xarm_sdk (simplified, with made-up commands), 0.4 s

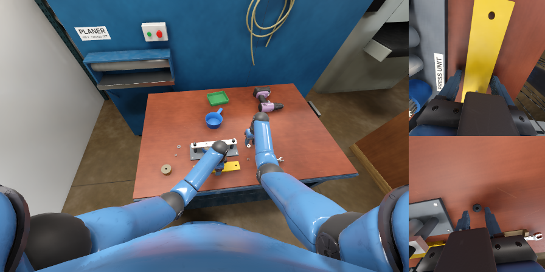R 611 -288 41, -1 0 -100, 11 -99 0, 36. L 456 -73 15, 0 0 -100, -99 -11 0, 69. Base. Head 0 55. Camera 102 0 845, 57 0 -82, 0 -100 0
right.set_servo_cartesian([610.7, -288.3, 41.2, -179.9, 0.4, 6.3])
right.set_gripper_position(324)
left.set_servo_cartesian([455.9, -73.0, 14.7, 179.9, -0.1, -83.5])
left.set_gripper_position(623)
base.move(0.0, 0.0, 0.0)
head.move(-0.1, 55.1)

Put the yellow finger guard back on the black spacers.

right.set_servo_cartesian([610.8, -288.8, 41.3, -179.9, 0.4, 6.3])
left.set_servo_cartesian([455.0, -73.1, 13.9, 179.8, 0.0, -83.5])
left.set_gripper_position(261)
base.move(-0.1, 0.1, 0.0)
